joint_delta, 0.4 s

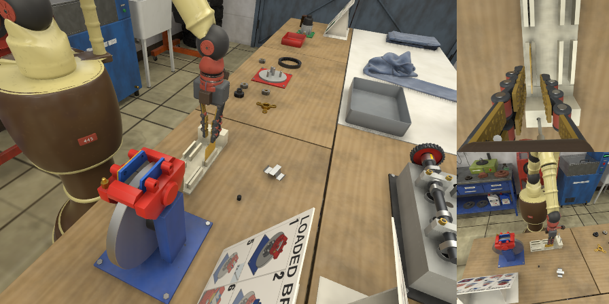R joints -29 22 32 91 0 35 96, 526 276 119, 0 0 -100, -92 -39 0, 20. Torso joints 255. Base. Camera 1014 -165 605, -51 56 -65, 70 71 7

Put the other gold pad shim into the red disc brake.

R501513485508501493499500
